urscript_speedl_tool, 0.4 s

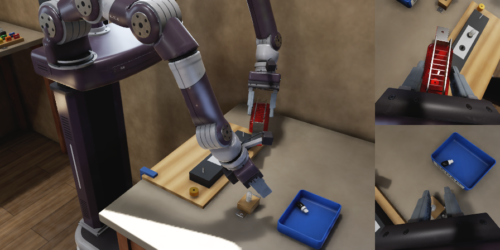R 168 644 741, 55 82 15, 28 -1 -96, 30. L 210 601 1036, -14 84 -53, -97 -1 24, 55. Base. Camera 723, -1 53 85, 100 3 0

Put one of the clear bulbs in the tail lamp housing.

speedl(in_tool([-0.047, -0.041, -0.034, 0.14, -0.02, -0.19]), a=5) # right
rq_move(173) # right
speedl(in_tool([0.000, 0.000, 0.000, 0.00, 0.00, 0.00]), a=5) # left
rq_move(136) # left
set_base([0.000, 0.000, 0.000])
